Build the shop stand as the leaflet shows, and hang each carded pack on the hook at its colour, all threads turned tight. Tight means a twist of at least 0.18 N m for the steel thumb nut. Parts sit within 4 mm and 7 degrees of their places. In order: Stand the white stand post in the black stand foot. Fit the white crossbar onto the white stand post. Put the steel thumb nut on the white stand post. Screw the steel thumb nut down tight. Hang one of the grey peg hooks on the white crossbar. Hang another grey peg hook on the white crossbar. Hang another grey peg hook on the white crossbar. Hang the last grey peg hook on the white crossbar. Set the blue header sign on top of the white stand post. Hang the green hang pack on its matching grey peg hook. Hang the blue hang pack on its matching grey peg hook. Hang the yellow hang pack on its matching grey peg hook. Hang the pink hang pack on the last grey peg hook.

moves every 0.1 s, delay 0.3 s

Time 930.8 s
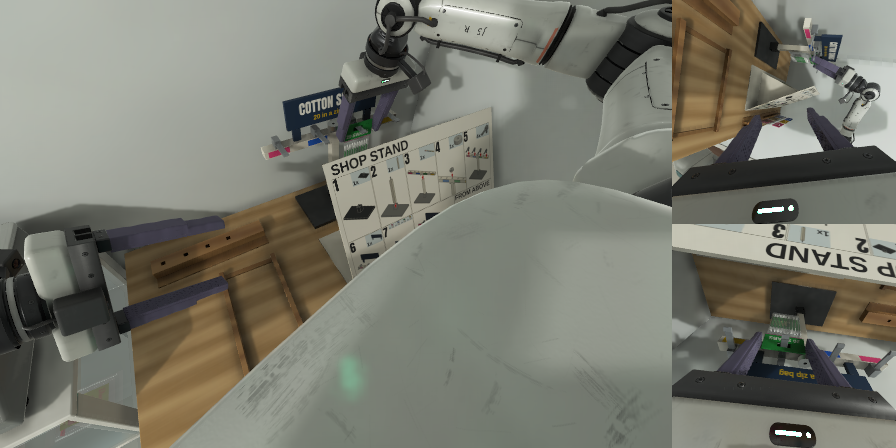C550 R514587395483594530413500451081e590529336 L463580306572537559510411545085e392560195 E454550

R527468479494521502500
R532475478492528503500
R535482478492533503500
R536487478492535503500
R536491478492536503500
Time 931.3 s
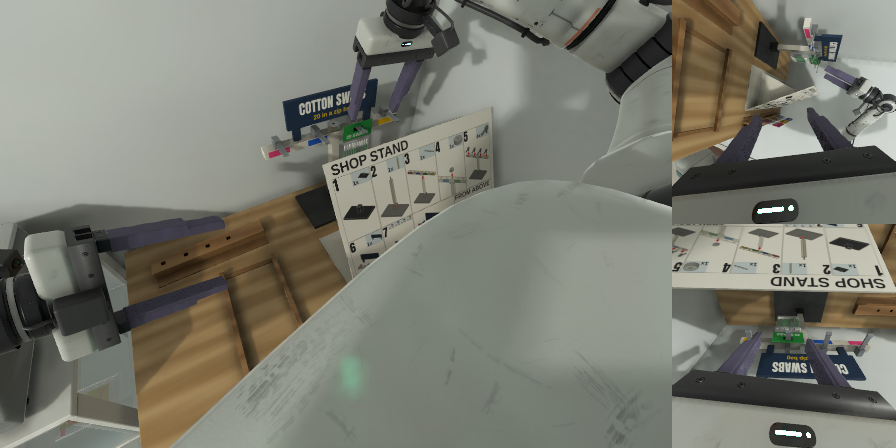C550 R524570386487595528404496472081e595530332 L463580306572537559510411545085e392560195 E454550

R536494478492536502500
R532498482493531501500
R524500487495522501500
R517501490497516500500
R515502491497514500500e507499493 Le500500500
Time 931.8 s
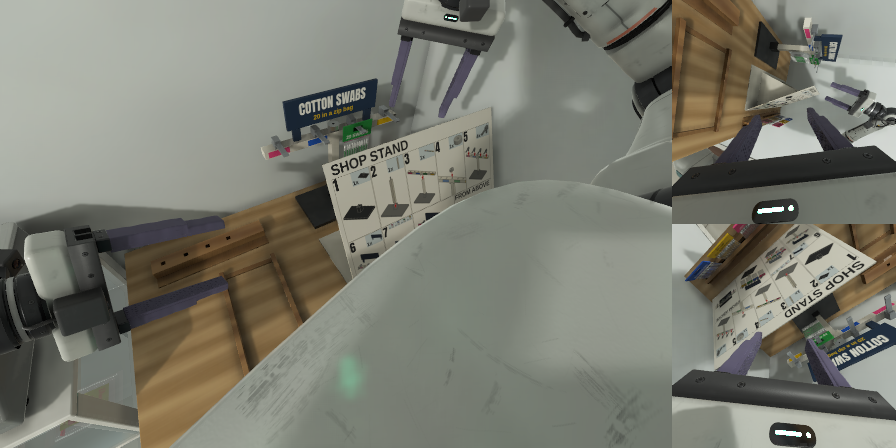C550 R543564375498598520407490536081e602534327 L463580306572537559510411545085e392560195 E454550

R515502492497514500500e509497492
R520504489497519500500e512495487 Le500499501
R528506484496528500500e516494480 Le500500500
R534511481495534499500e518493475
R534514481495535499500e519488472 Le500500500
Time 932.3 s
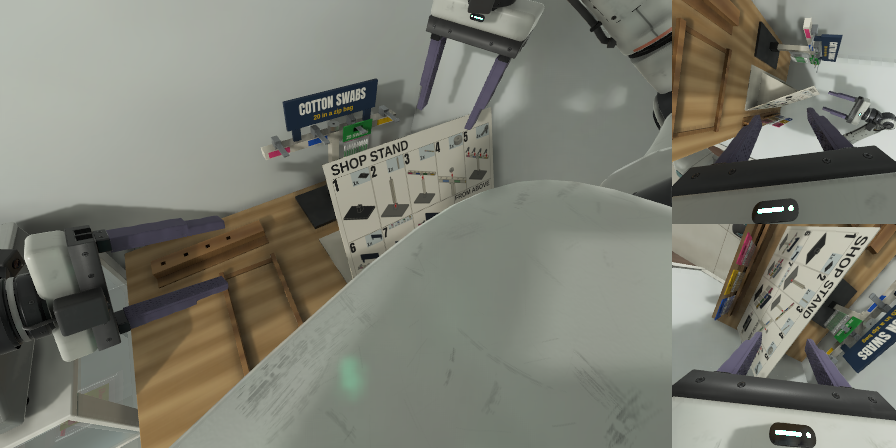C550 R553565369502599514423492564081e607534322 L463581306572537559510411545085e392560195 E454550

R533518482495536498500e518482470
R531520483496536497500e515479471
R528522484496536497500e510473474
R526525485496536496500e505465477
R524527487496537495500e501472485
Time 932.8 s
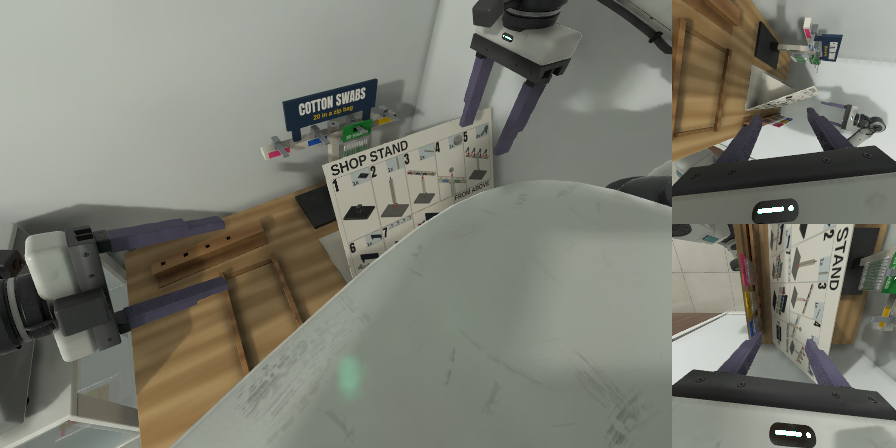C550 R571572359509600502477501597081e616526307 L463580306572537559510411545085e392560195 E454550

R521528488496537494500e499487495
R518530490496536493500
R515530491497536492500
R512529492497534491500
R510527494497530491500
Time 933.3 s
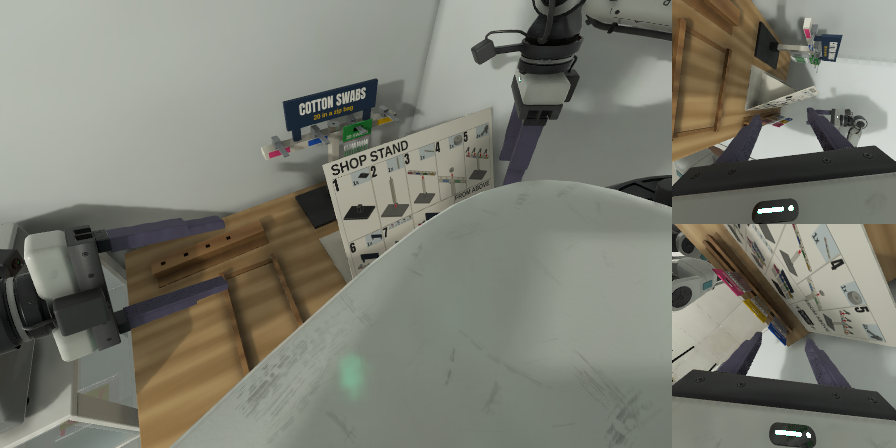C550 R584586352514598486545507589081e617515301 L463580306572537559510411545085e392560195 E454550

R507524496498522493500
R504517496499514496500
R502510498499507498500
hold
hold
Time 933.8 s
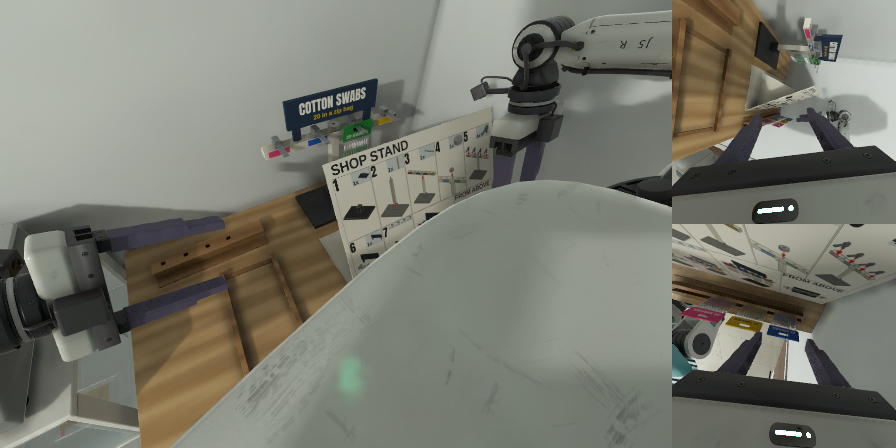C550 R589601349517594472585501553081e615515306 L463580306572538559510411545085e392560195 E454550

hold
hold
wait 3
R501505498
R502512495
R503517494
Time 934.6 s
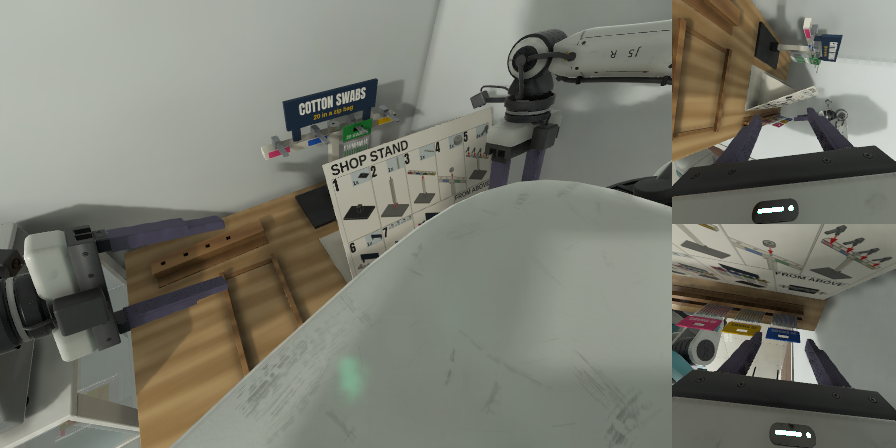C550 R590602348517594470587500550081e614516307 L463580306572537559510411545085e392560195 E454550

R504519494e501503500
R503520494e501504500
R503519494
R503516494
R502512496
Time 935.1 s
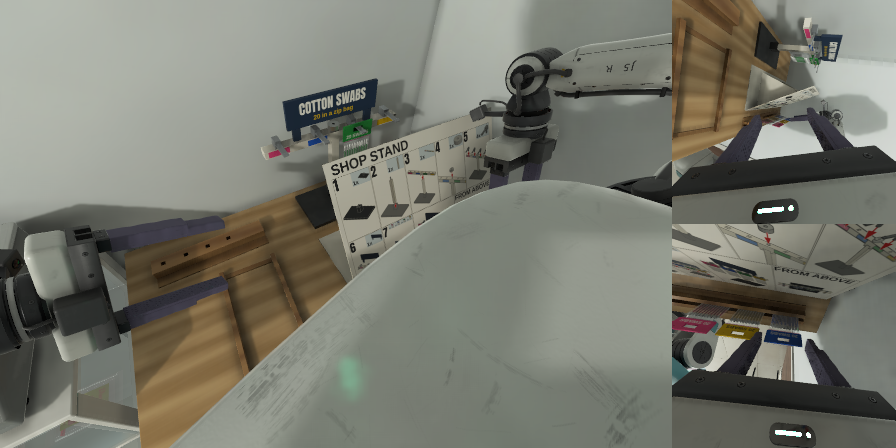C550 R591610346517594470587500550081e615517307 L463580306572537559510411545085e392560195 E454550

R501507498
hold
hold
R500499500500500500497
hold
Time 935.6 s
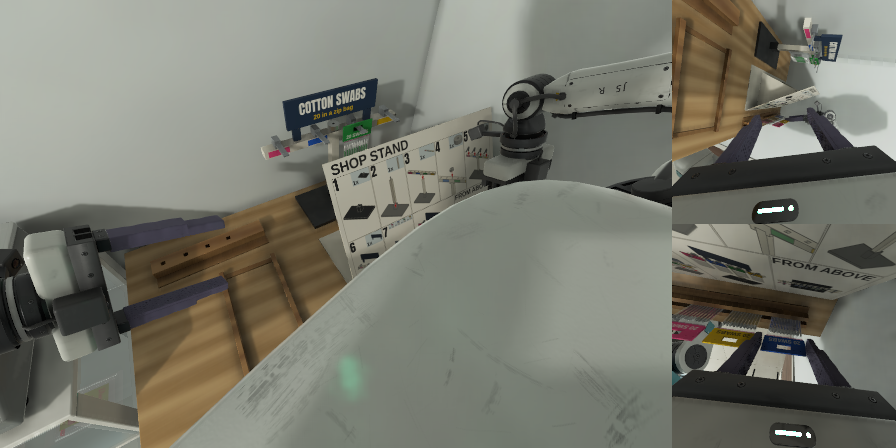C550 R592617344517594470586500550081e614517307 L463580306572537559510411545085e392560195 E454550

hold
hold
R500500500500500500497
hold
R500500500500500500497
hold
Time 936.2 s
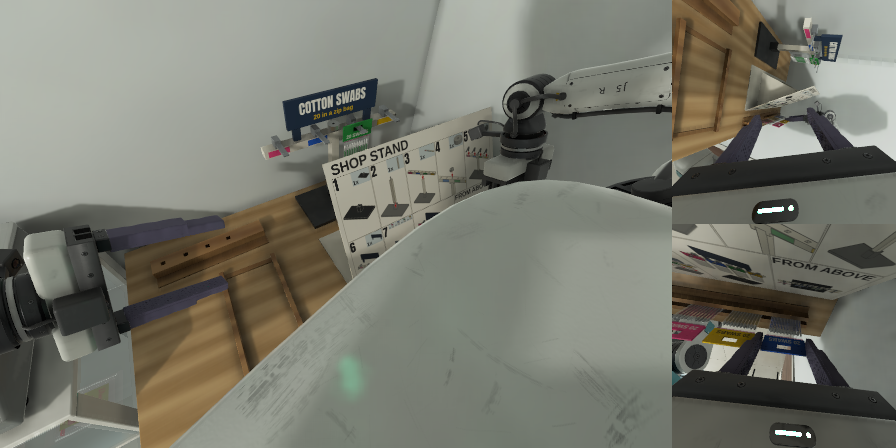C550 R592616344517594470586500550076e614517307 L463580306572537559510411545085e392560195 E454550

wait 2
R500494501
R500486501
R500480500
R500476501501499500500
R501469507503495501500
R502463514506490503500e506495484
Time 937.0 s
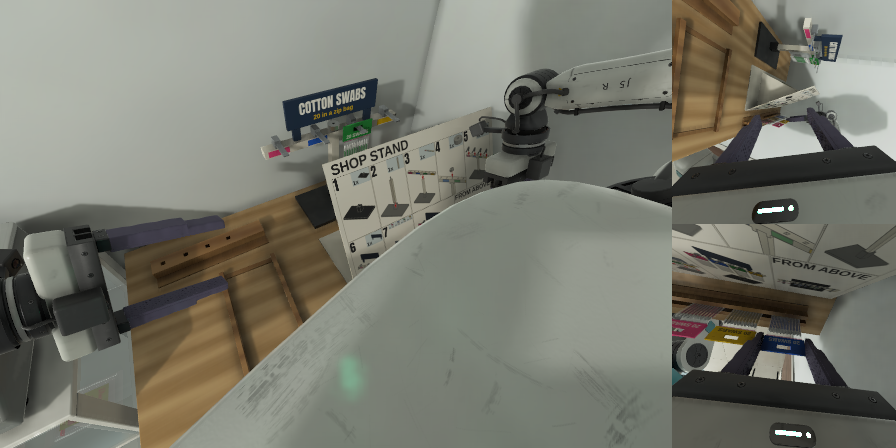C550 R592612344517594470586500550075e615515305 L463580306572537559510411545085e392560195 E454550

R502458520509485504500e507496481
R501456524511480504500e506496482
R500455525511477503500e505497484
R499456526512475502500
R497457526512473501500
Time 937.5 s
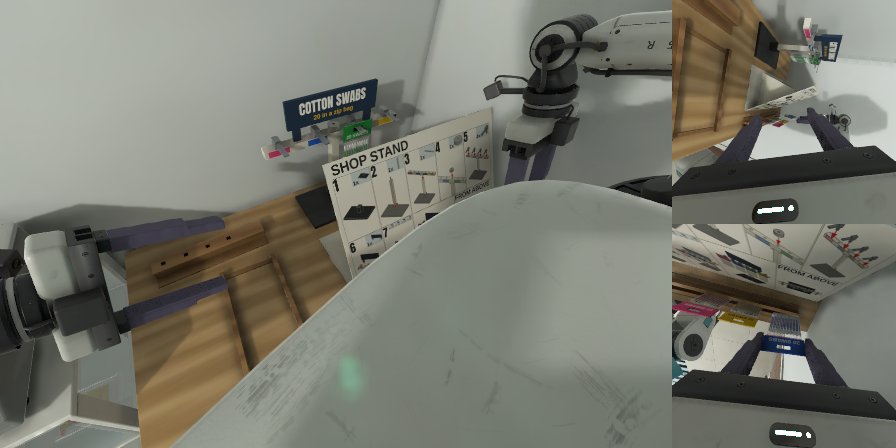C550 R593593351517597484576497565075e618512296 L463580306572537559510411545085e392560195 E454550

R495456526512473500500
R494456525511473499500
R493456525511473497500
R491457524510472496500e500505505
R488457524509472495500
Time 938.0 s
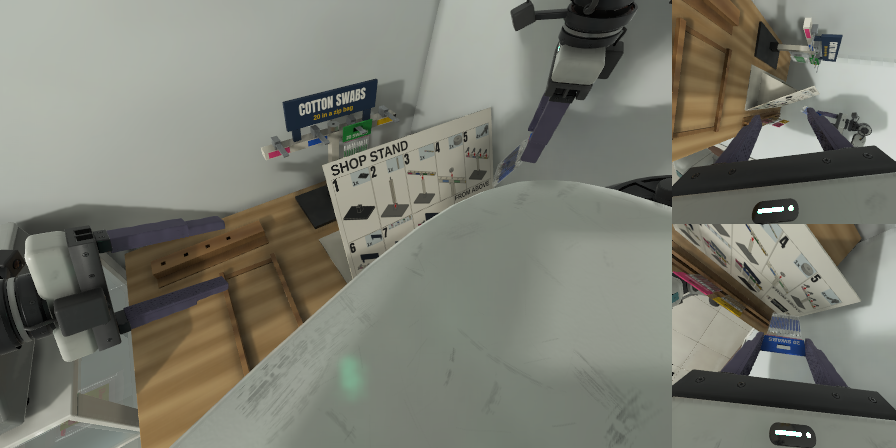C550 R591569365515598514537481591075e620512291 L463581306572537559510411545085e392560195 E454550

R485458523509472493500
R481460522509472492500
R477462519508471491500
R474465517507470489500
R469470515506469488500
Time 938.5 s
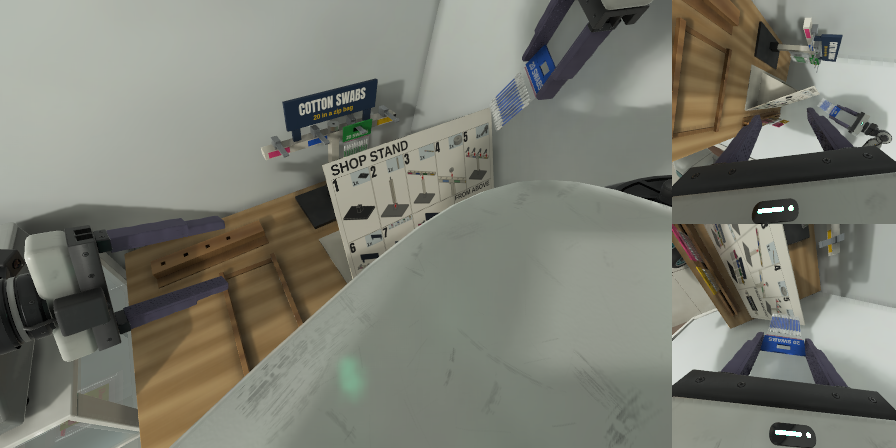C550 R585545377509592538485463592075e618512296 L463580306572537559510411545085e392560195 E454550

R466476512505469487500e489492517
R461484507504469487500e489486512
R457491502503470487500e488488513
R455499499501470487500
R454507496500471487500
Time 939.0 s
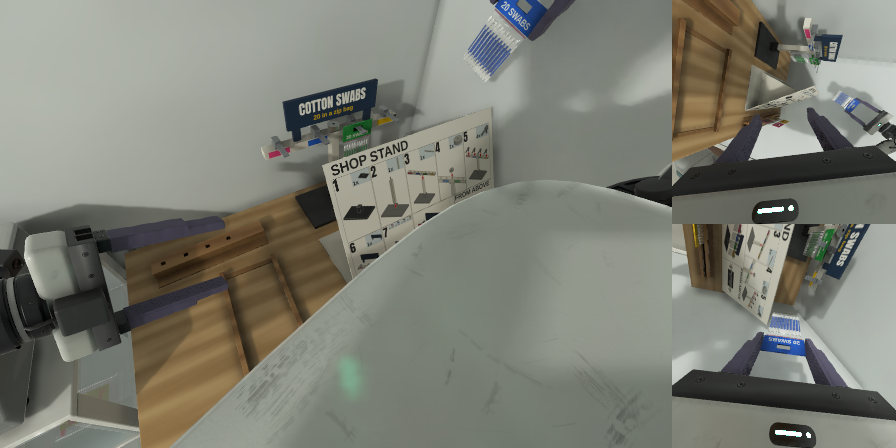C550 R568529385503586551431464563075e612508306 L463580306572538559510411545085e392560195 E454550

R454515493499472488500
R454520491497473489500
R456525489496474491500
R458529489496475492500
R460533488495477493500
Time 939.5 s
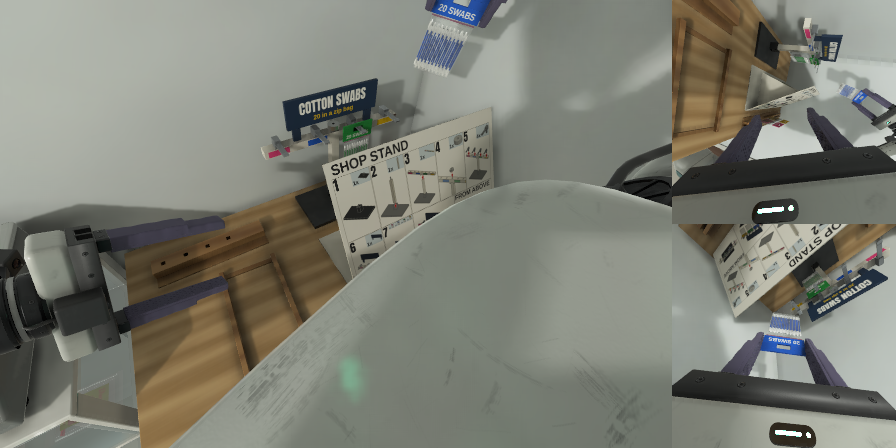C550 R544532383495586551402486515075e605504315 L463580306572538559510411545085e392560195 E454550

R461535488495478495500
R462538489495480496500
R464541490495483497500
R466543492496487498500
R469544494497490499500
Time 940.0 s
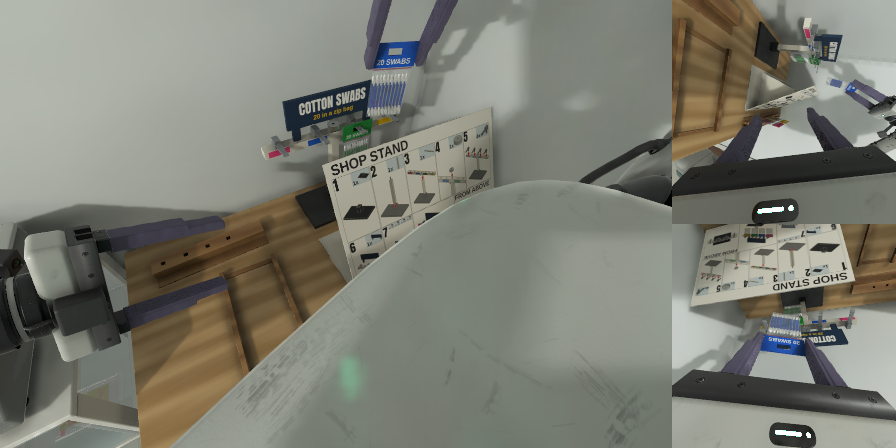C550 R521549377488591539404499472075e597502322 L463580306572538559510411545085e392560195 E454550

R472546497498492500500
R475547500498495501500
R481544503499498501500
R487537506
R492526506
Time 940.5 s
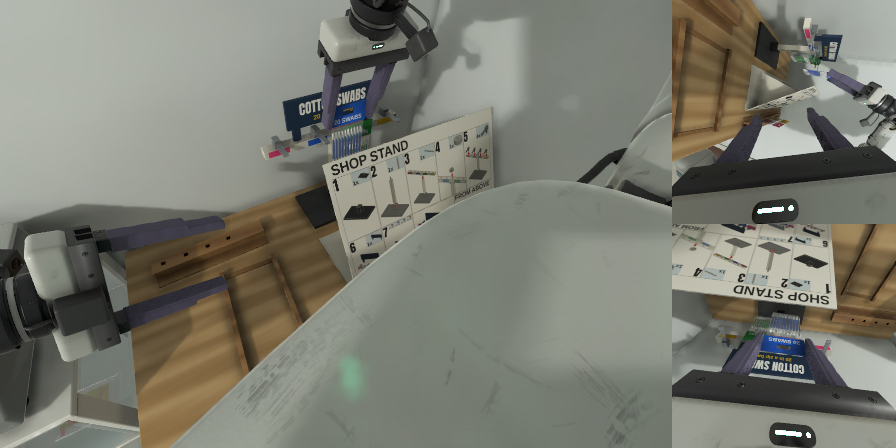C550 R504573373484594530412501452075e584499330 L463580306572538559510411545085e392560195 E454550

R496516506
R498507504
hold
hold
hold
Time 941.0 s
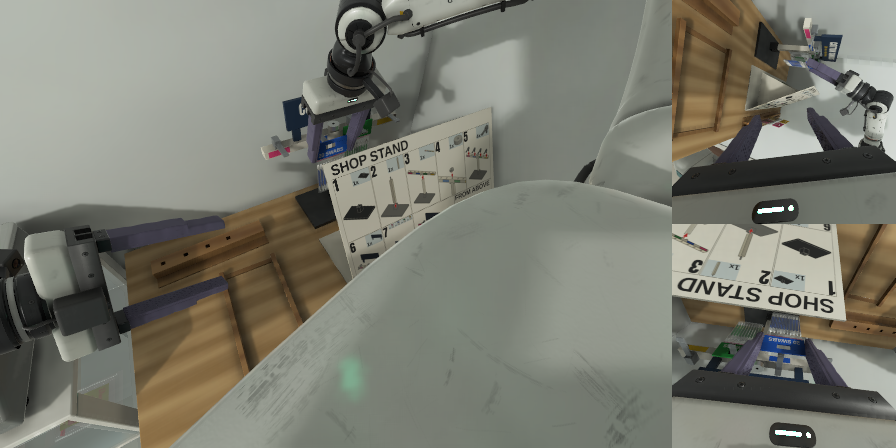C550 R499589375484594530413500451075e577500334 L463580306572538559510411545085e392560195 E454550

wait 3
R499500502
R498500505501500501500
R497500506
R496500507501500500500
R495500510501500500500
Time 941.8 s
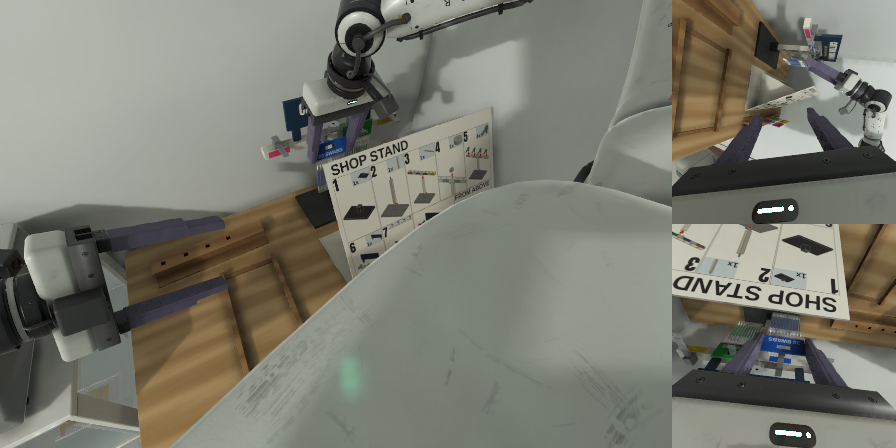C550 R498589376483594530413500452075e577500334 L463580306572537559510411545085e392560195 E454550

R494500512
R493500512
R494501511
R495502509
R496503507
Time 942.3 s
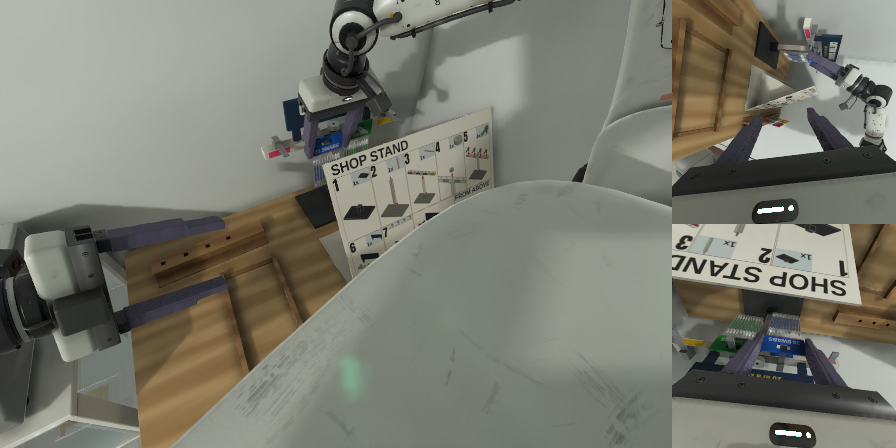C550 R496589381483593531413500451075e573499336 L463580306572537559510411545085e392560195 E454550

hold
hold
hold
R500500500
R500500501500500500506
